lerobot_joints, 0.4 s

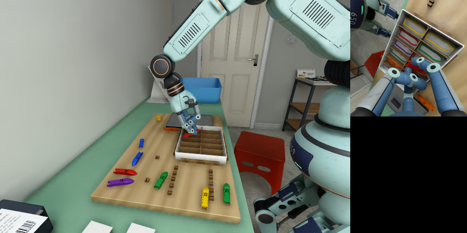R joints -5 40 88 0 72 2, 430 39 903, -46 -3 -89, 89 4 -46, 23, tips 0 27 106, 13 7 150, -15 8 150. Torso joints 274. Base. Camera 378 592 1181, 21 -90 -39, -97 -22 -2
{"j1.pos": -4.6, "j2.pos": 39.5, "j3.pos": 87.5, "j4.pos": 0.1, "j5.pos": 72.2, "j6.pos": 2.2, "grip.pos": 16, "thumb_x.pos": 0.0, "thumb_y.pos": 27.4, "thumb_z.pos": 105.9, "index_x.pos": 13.3, "index_y.pos": 7.3, "index_z.pos": 149.6, "middle_x.pos": -14.7, "middle_y.pos": 7.7, "middle_z.pos": 150.2, "t1.pos": 273.6, "forward.pos": 0.0, "left.pos": 0.0, "turn_left.pos": 0.0}

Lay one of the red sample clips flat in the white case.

{"j1.pos": -4.6, "j2.pos": 42.4, "j3.pos": 87.7, "j4.pos": 0.3, "j5.pos": 68.9, "j6.pos": 3.5, "grip.pos": 6, "thumb_x.pos": 0.0, "thumb_y.pos": 27.1, "thumb_z.pos": 105.2, "index_x.pos": 8.7, "index_y.pos": 6.8, "index_z.pos": 148.2, "middle_x.pos": -9.9, "middle_y.pos": 6.4, "middle_z.pos": 148.7, "t1.pos": 273.6, "forward.pos": 0.0, "left.pos": -0.1, "turn_left.pos": 0.0}
